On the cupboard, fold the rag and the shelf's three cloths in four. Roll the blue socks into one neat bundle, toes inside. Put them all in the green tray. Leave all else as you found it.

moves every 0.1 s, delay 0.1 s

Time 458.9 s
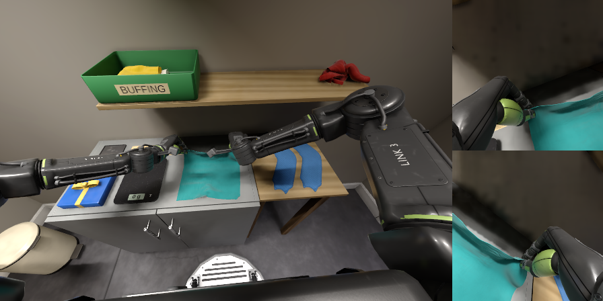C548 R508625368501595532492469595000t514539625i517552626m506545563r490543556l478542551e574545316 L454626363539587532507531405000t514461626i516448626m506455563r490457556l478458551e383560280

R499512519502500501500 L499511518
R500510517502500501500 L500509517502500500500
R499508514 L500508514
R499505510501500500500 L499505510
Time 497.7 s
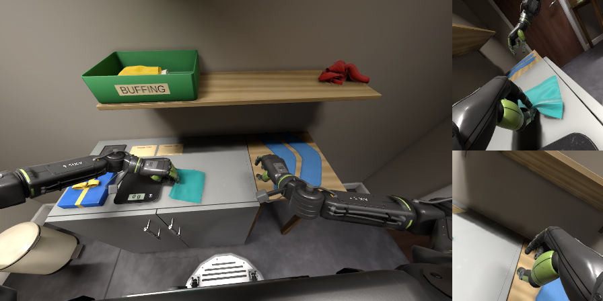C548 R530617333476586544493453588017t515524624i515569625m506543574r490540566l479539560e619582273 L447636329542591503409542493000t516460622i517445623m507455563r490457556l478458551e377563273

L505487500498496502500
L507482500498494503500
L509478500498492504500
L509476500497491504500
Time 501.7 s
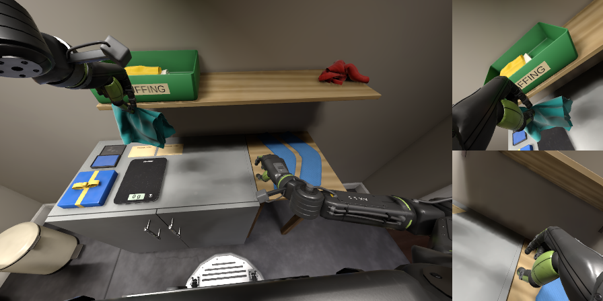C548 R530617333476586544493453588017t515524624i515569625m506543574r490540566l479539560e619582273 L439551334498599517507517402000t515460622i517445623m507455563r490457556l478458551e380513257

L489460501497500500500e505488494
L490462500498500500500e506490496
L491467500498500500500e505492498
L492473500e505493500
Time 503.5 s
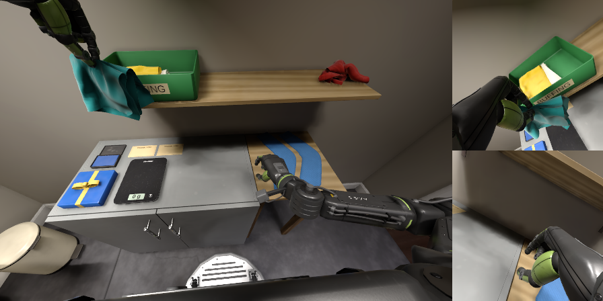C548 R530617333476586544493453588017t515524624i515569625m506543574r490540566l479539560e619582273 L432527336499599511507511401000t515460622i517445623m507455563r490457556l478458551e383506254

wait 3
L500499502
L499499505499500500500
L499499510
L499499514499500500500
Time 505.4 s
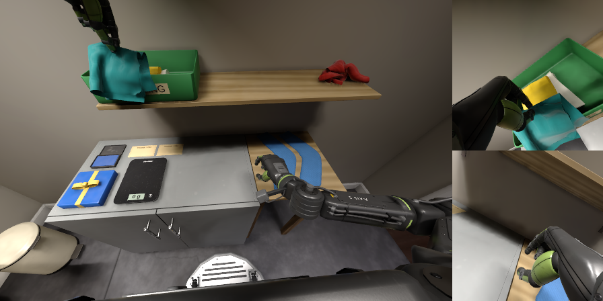C548 R530617333476586544493453588017t515524624i515569625m506543574r490540566l479539560e619582273 L430528362500600500508500400000t515460622i517445623m507455563r490457556l478458551e398504274

L499503516497500499500
L499504515
L498505515498499500500
L498504514
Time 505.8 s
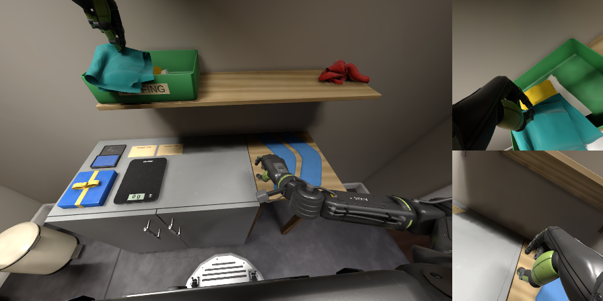C548 R530617333476586544493453588017t515524624i515569625m506543574r490540566l479539560e619582273 L429530370501600495508495400000t515460622i517445623m507455563r490457556l478458551e403505281

L499505514499500500500e515503513
L499506515e515503514
L498508515499500500500
L498510515499500500500
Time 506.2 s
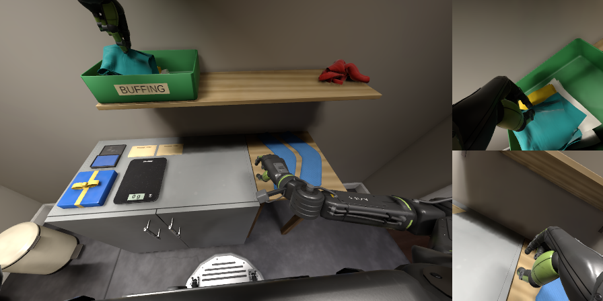C548 R530617333476586544493453588017t515524624i515569625m506543574r490540566l479539560e619582273 L428532376501600493508493401000t515460622i517445623m507455563r490457556l478458551e410507287

L498511515499500500500
L499510515
L499509513
L499508510500500500500
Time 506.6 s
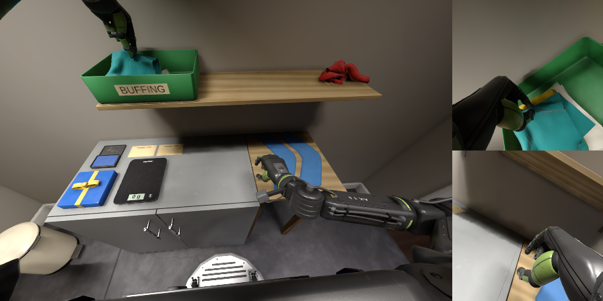C548 R530617333476586544493453588017t515524624i515569625m506543574r490540566l479539560e619582273 L428538384501600490508490401000t515460622i517445623m507455563r490457556l478458551e416511294

L499506506
L499503504
L499501501500500501500
hold
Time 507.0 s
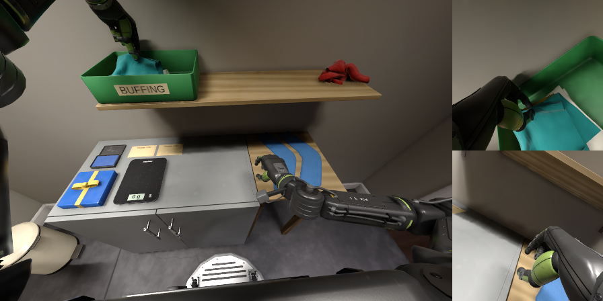C548 R530617333476586544493453588017t515524624i515569625m506543574r490540566l479539560e619582273 L427541388501599490508490401000t515460622i517445623m507455563r490457556l478458551e420514297

hold
hold
hold
L499499498
L498499498
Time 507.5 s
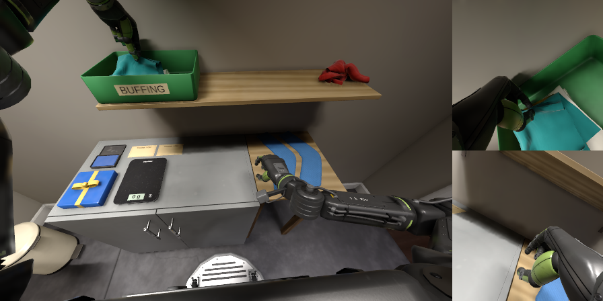C548 R530617333476586544493453588017t515524624i515569625m506543574r490540566l479539560e619582273 L427542388500599490508490401000t515460622i517445623m507455563r490457556l478458551e421515297

hold
hold
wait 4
L500496496
L500492494502500500500
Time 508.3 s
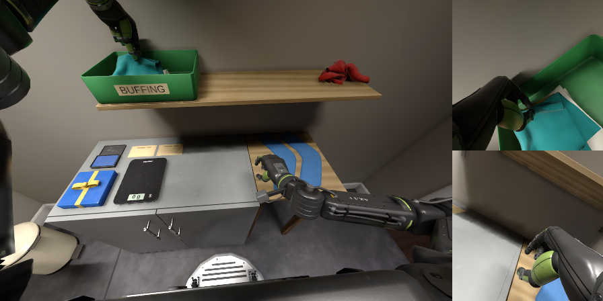C548 R530617333476586544493453588017t515524624i515569625m506543574r490540566l479539560e619582273 L427541388500599490508490401000t515460622i517445623m507455563r490457556l478458551e421515297

L500487491503500500500
L500483489504500500500
L501480487505500500500
L500479486506500500500e485487484
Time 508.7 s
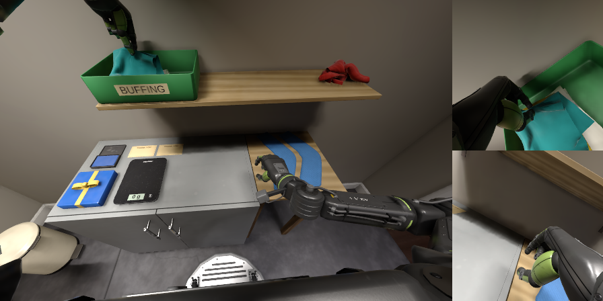C548 R530617333476586544493453588017t515524624i515569625m506543574r490540566l479539560e619582273 L428536386500600494508494401000t515460622i517445623m507455563r490457556l478458551e416511293

L500478486506500500500e487487483
L501479485505500500500e489489485
L501479484505500500500e490490485
L501478484505500500500e491491485
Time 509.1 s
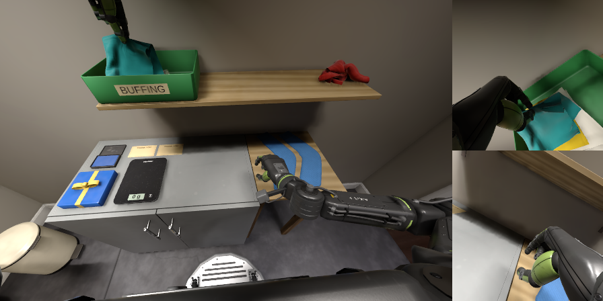C548 R530617333476586544493453588017t515524624i515569625m506543574r490540566l479539560e619582273 L428527380500600503508503400000t515460622i517445623m507455563r490457556l478458551e410506286

L501477483505500500500e491491485
L501476482505500500500
L501477481505500500500
L501479480504500500500
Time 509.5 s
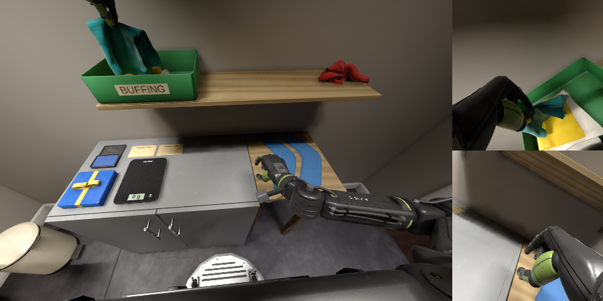C548 R530617333476586544493453588017t515524624i515569625m506543574r490540566l479539560e619582273 L429516373500599512508512401000t515460622i517445623m507455563r490457556l478458551e405501279

L501484479504500500500
L502490479503500501500
L502495478502500500500
L502498476501500500500e488497481
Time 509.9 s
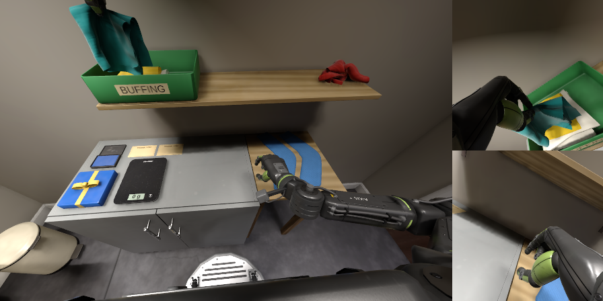C548 R530617333476586544493453588017t515524624i515569625m506543574r490540566l479539560e619582273 L430510365499598517508517402000t515460622i517445623m507455563r490457556l478458551e400499272

L504500473501500500500
L506500470
L506500470501500500500
L507500471
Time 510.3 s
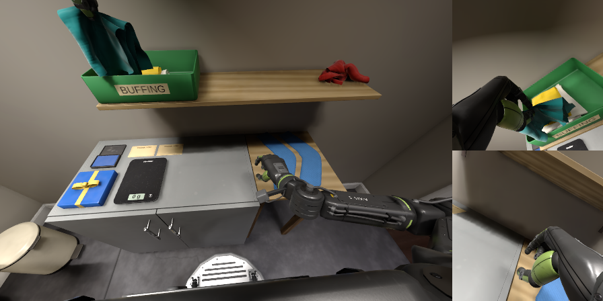C548 R530617333476586544493453588017t515524624i515569625m506543574r490540566l479539560e619582273 L432511353499598519508519402000t515460622i517445623m507455563r490457556l478458551e394499263

L508501472
L508501474
L508501478500500500500e493504494
L508502482
